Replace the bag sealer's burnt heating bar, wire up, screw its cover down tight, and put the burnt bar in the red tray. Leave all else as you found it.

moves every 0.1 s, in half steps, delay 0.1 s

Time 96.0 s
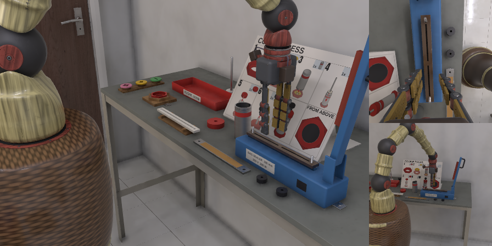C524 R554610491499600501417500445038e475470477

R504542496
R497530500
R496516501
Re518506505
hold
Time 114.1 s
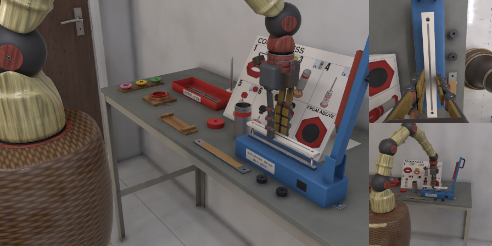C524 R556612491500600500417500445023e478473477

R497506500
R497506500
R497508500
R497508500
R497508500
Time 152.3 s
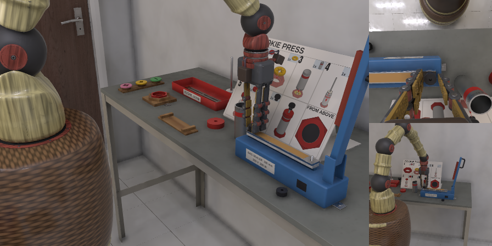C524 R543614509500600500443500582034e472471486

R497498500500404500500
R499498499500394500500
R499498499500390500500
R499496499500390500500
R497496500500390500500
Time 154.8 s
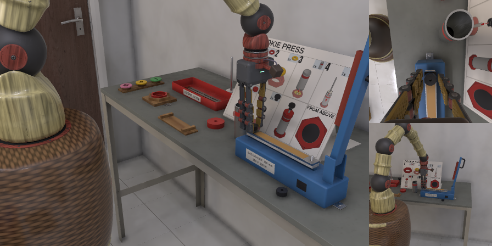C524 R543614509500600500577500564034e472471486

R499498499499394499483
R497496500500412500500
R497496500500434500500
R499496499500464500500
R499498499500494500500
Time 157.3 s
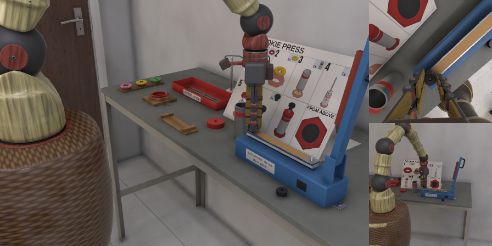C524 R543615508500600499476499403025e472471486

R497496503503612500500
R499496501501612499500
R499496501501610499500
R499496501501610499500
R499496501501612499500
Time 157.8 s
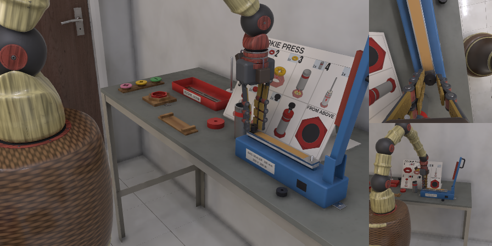C524 R543615509500600499405499468025e472471486

R499496501501612499500
R499496501501610499500
R499496501501608499510
R500496500500590497508
R500496500500566497500
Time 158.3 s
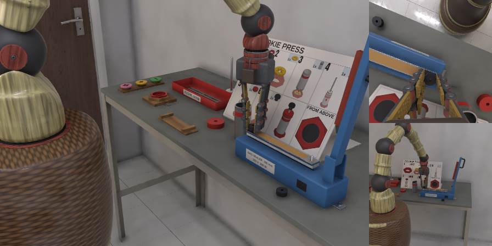C524 R543615509499600500421500561025e472472486

R500496500501534499500
R499496499501512499500
Re517498506
R496498498
hold
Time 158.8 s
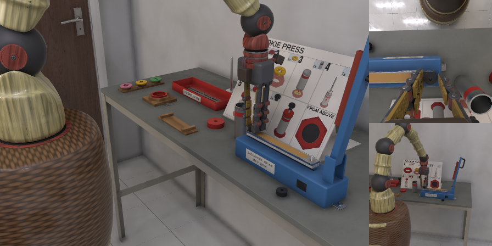C524 R543614509500600500444500583033e472471486

hold
hold
R499496499500464500500
R499496499500428500500
R500496500499404499500
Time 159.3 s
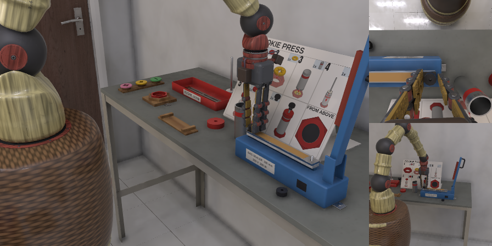C524 R543615509500600500436500577033e472471486

R497496500499394499500
R497496500499390501500
R497496500499390501500
R499498499500390500500
R499498499500388500500
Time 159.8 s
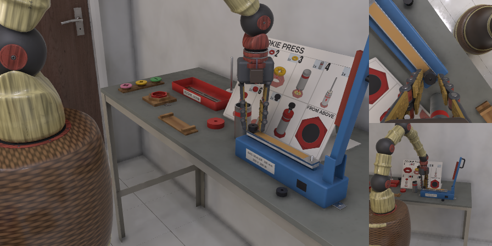C524 R543614509500600500400500495033e472471486

R499496499500388500500
R499496499500390500500
R497498500500390500500
R497498500500390500500
R499496499499388499500
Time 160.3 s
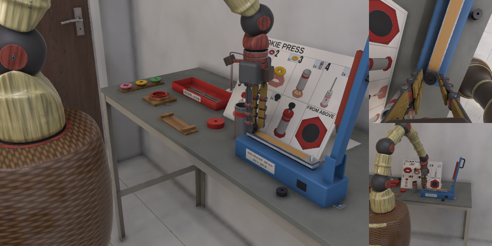C524 R543615509500600500450500414033e472471486

R499496499499388499500
R497496500500390500500
R497496500500390500500
R499496499500390500500
R499498499499388499500
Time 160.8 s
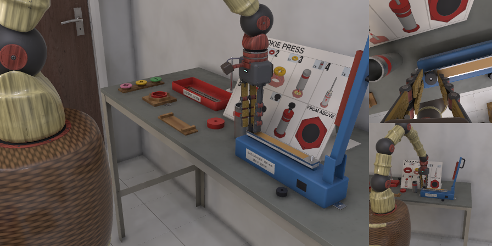C524 R543615509500600500545500411033e472471486

R499498499499388499500
R499496499499390501500
R499496499499390501500
R500498500500388500500
R497498500500388500500
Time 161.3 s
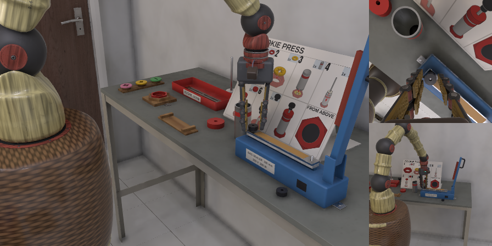C524 R543614509500600500599500490033e473471486

R497496500500390500500
R497496500499390499500
R497496500499390499500
R497496500500388500500
R499496499500392500479
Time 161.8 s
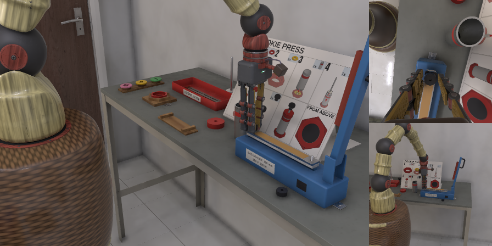C524 R543615509500600499563500578033e472471486

R499498499500412500500
R499498499500436500500
R499496499500464500500
R499496499500492500500
R497496500500532500500
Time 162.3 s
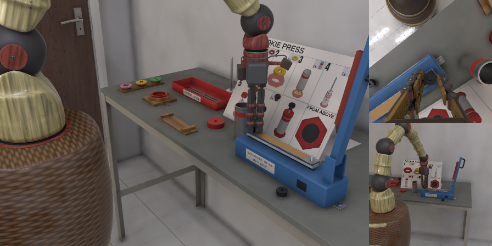C524 R543615509500600500499500600028e472471486

R497496500500568500500
R499496499501592499500
R499496499501602499500
R499496499500604500500
R497496500500606500500
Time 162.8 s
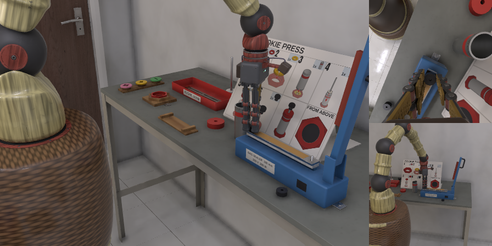C524 R543615509500600500555500584025e472471486

R497496500501606499500
R497496500501606499500
R497496500501606499500
R497496500501608499500
R497496500501608499500
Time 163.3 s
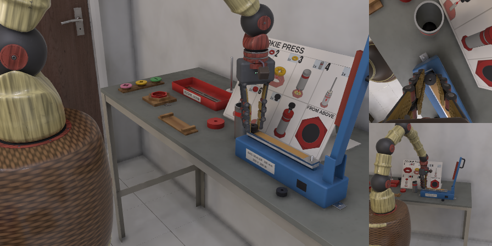C524 R544615509500600499600500504025e472471486

R497496500501606499500
R497496500501606499500
R497496500501606499500
R497496500501606499500
R497496500501608499500
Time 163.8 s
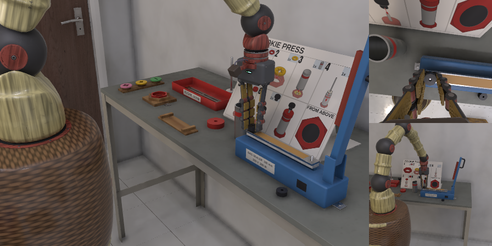C524 R544615509500600500561500421025e472471486

R496496501501608499500
R496496501501606499500
R499496501501606499500
R499496501501604499500
R499496501501590499500
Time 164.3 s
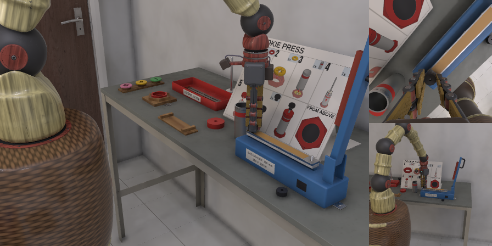C524 R543615509500600499470499404025e472471486

R499496501501572499500
R499496501501556499500
R499496501501546499500
R499496501501538499500
R499496501501530499500
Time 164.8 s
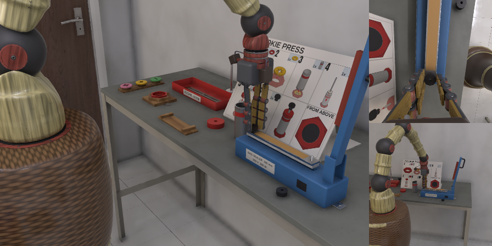C524 R543615509500600499420499440025e472471486

R499496501501518499500
hold
hold
R499496501501520499500
R499496501501538499500
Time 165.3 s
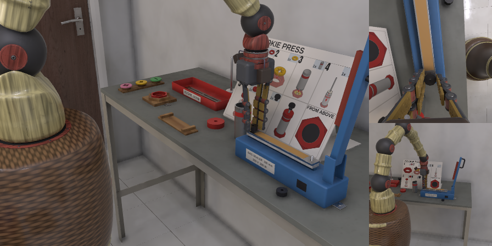C524 R543615509499600499413499451025e472471486

R499496501501542499500
R499496501501534499500
R499496501501522499500
hold
hold
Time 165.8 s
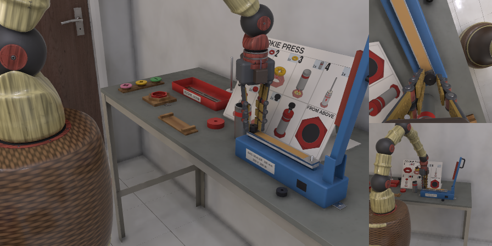C524 R543615509500600500403500477025e472471486

R499496501500502500513
hold
hold
hold
hold
hold
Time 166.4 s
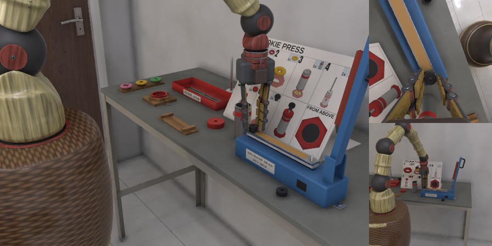C524 R543615509500600500402500478031e472471486

hold
hold
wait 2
R499484499
R499470496500496500500
R501458489501484499500
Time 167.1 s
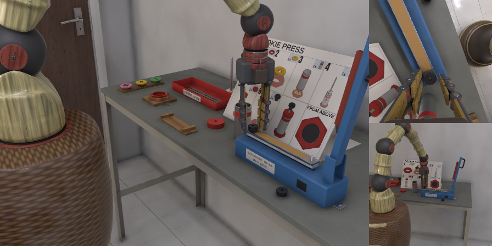C524 R543614509500600500402500478038e472471486

R502456479500472500500
R504466472500464500500
R506482471500462500500
R504494469500460500500
R507494469500460500500
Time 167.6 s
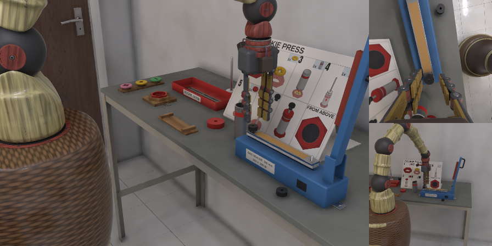C524 R544606504500600500410500456038e469467482

R504496469499460499500
R504498469499460499500
R503498470499460501500
R504496469499460501500
R506496471500460500500
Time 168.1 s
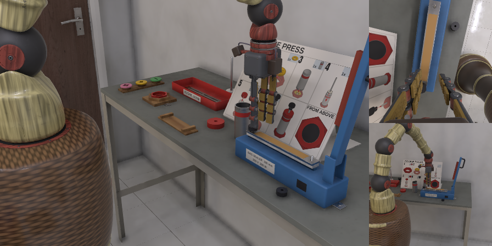C524 R546606496500600500432500426038e469467479

R503498470499460499500
R503498470499460499500
R503496470500460500500
R506496471500460500500
R504498469500460500500
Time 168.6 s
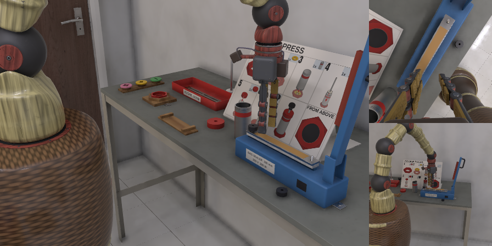C524 R548606488500600500463500407038e470467475

R503498470499460499500
R503496470499460499500
R503498470500460500500
R504498469499460501500
R505500466497460500500
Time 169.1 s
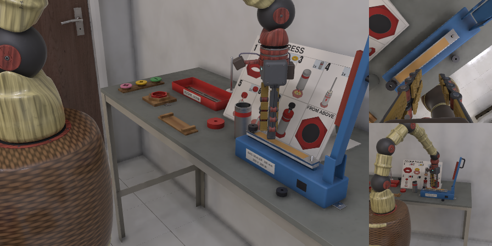C524 R550606480500600501499501400038e471467472

R505500466499460499500
R505502466500462500500
R505504463500462500500
R506510459500460500500
R508518452499462499500
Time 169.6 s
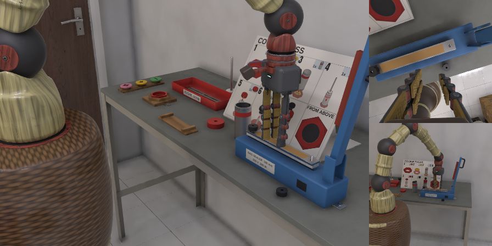C524 R552607471500600500534500406038e473468468

R508538447499470499500
R508560447499480499500
R505570463500490500500
R502564482499496499500
R497546497
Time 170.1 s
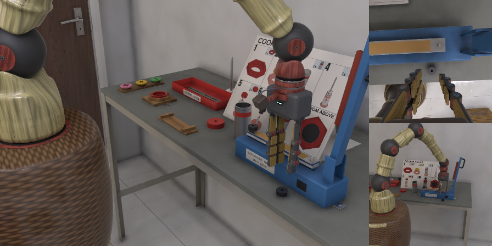C524 R555620459500600501555501416038e480476462

R496528501
hold
R499500501
hold
hold
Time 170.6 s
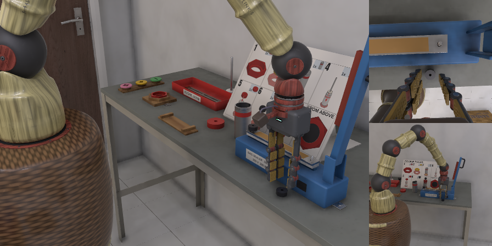C524 R555627458500600500555500417038e484480461

hold
R497506500
R497516500
R496526501
R497528500500500500500
R497522500
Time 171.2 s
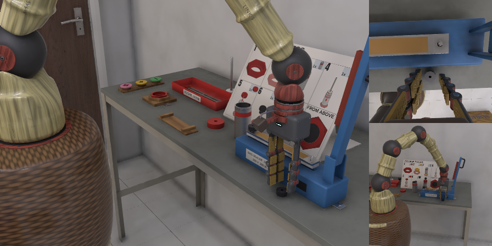C524 R555631458500600500555500417038e485482461

R497512500
hold
R496498501
R496496501500500500477
hold
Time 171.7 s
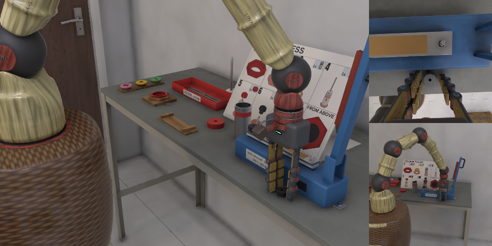C524 R555635458500600500555500417038e487485461

R499498501
hold
hold
hold
hold
hold
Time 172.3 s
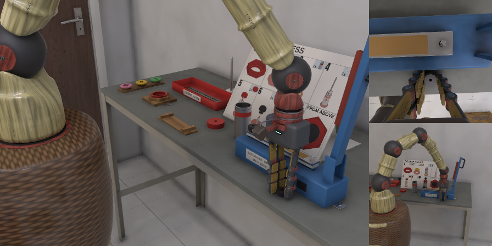C524 R555635459500600500555500417026e487485461

hold
hold
hold
hold
R497484500500498500500
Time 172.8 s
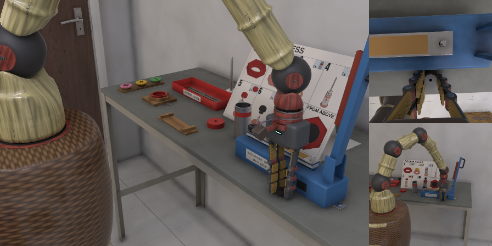C524 R555635458500600500555500417025e487485461

R497468500500494500500
R497446500500482500500
R496434501500470500500
R499424501500462500500
R499422501500460500500
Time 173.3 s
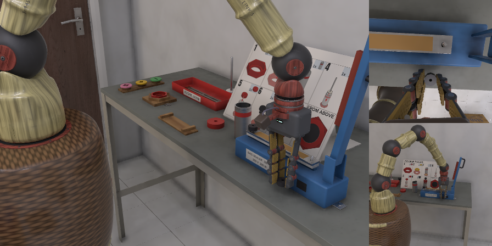C524 R555626458500600500565500424025e483479461

R500424500500462500500
R504430502499462501500
R514442506499462501500
R524454511500464500500
R537474517500464500500
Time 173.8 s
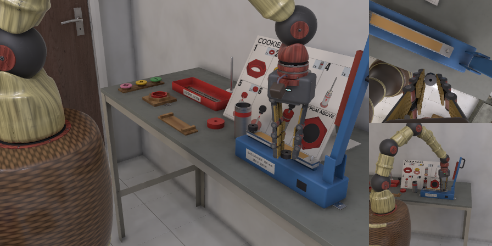C524 R556608459500600500587500451025e476471462

R550484519500462500500
R556494523500462500500
R554498521500464500500
R539512516500470500500
R524522511500478497500
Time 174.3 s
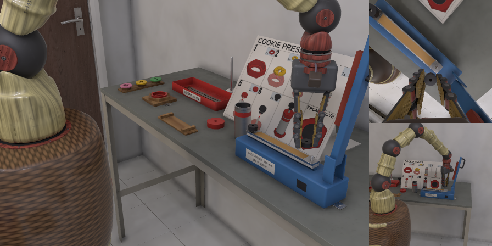C524 R569605464499600500598501482025e483475464

R508526506500488497500
R500518503500494497500
R497510500
hold
hold
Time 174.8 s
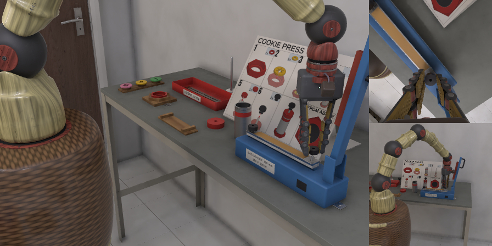C524 R573611465500600500600500494025e487480465

hold
R497498503
R497502503
R497506503
R497508500
R497506500
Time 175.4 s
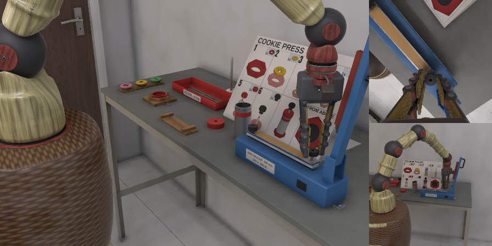C524 R573612466500600500600500494025e487480465

R497506500
R497504500
hold
hold
R499498501500534500500
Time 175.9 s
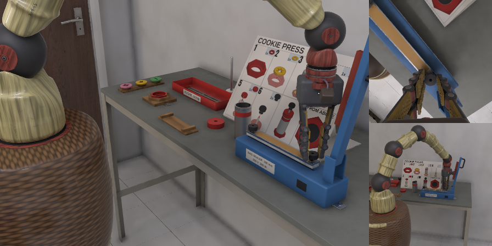C524 R573614466500600500600500494025e488481465

R499498501500570500500
R497498500500594500500
R497498500501602499500
R497498500501606499500
R496496501501608499500
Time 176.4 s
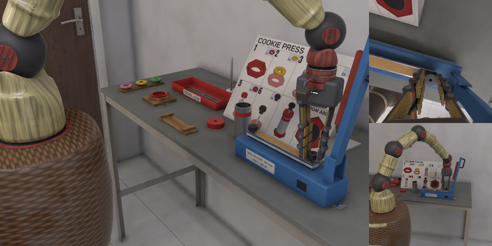C524 R573614465500600500573500431025e488481465

R496496501500608500500
R496496501500608500500
R496496501501608499500
R496496501501608499500
R496496501501608499500
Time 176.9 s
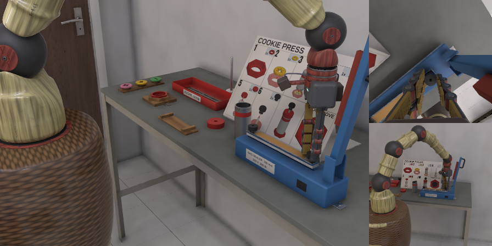C524 R573614465500600500484500401025e488481465

R496496501501608499500
R496496504501608499500
R496496504501608499500
R496496504501606499500
R497496503501606499500
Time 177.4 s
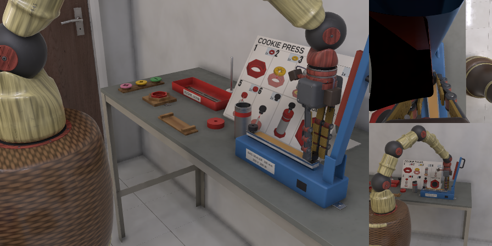C524 R573614465500600500410500457025e488481465

R497496503501608499500
R497496503501608499500
R498496504501608499500
R498494504501608499500
R498494504501608499500
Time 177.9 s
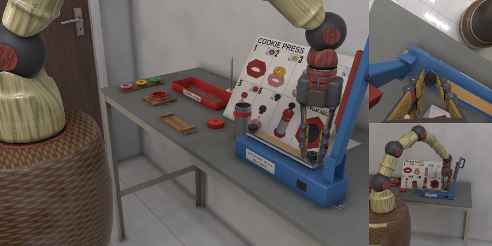C524 R572614465499600500413500550025e488482465

R498494504501604499510
R500494503500586497509
R500494503500562497500
R500494503500534497500
Re514500501
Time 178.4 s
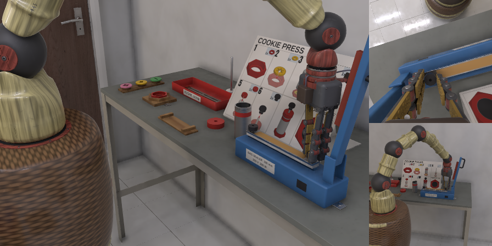C524 R572614465500600500470500595028e488482465

R497496500500502500500
hold
R497496500
hold
hold
hold
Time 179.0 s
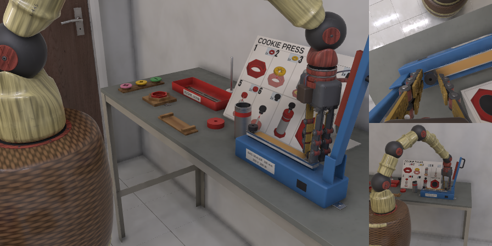C524 R573614465500600500472500596034e488481465

R497496500500466500500
R497496500500430500500
R497496500500406500500
R499496501500398500500
R499496501500394500500
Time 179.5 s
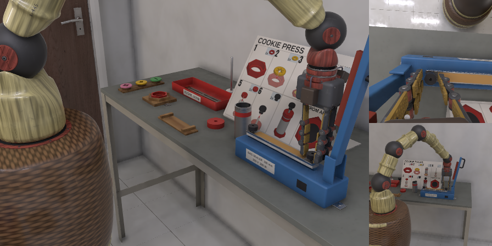C524 R573614465500600500429500571034e488481465

R496496501500392500500
R496496501500392500500
R497496500500392500500
R497496500500392500500
R497498500499392499500
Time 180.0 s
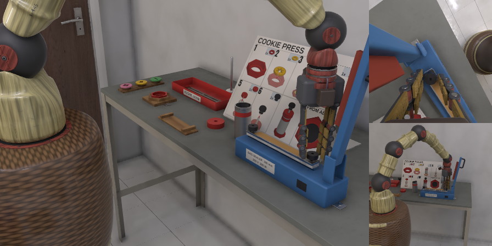C524 R573614465500600500402500482034e488481465

R497496500499392499500
R496496501500394500500
R496496501500394500500
R499498501500392500500
R499496501499392501500
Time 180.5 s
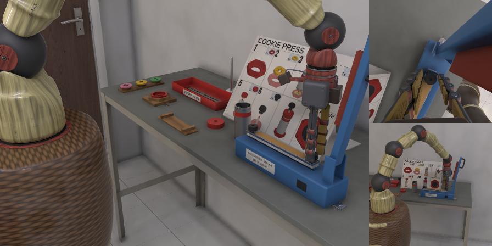C524 R573614465500600500459500409034e488481465

R497496500499392501500
R497496500499392499500
R497496500500392500500
R497496500500394500500
R499496501500394500500
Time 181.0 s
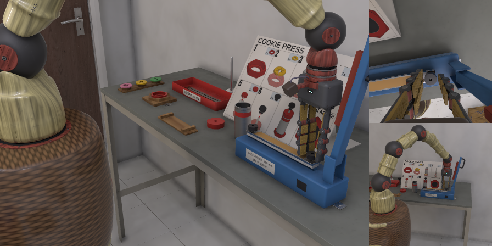C524 R573614465500600500552500415034e488481465

R497496503499392499500
R497496503499396499483
R496496501500414500500
R497496500500438500500
R497496500500466500500
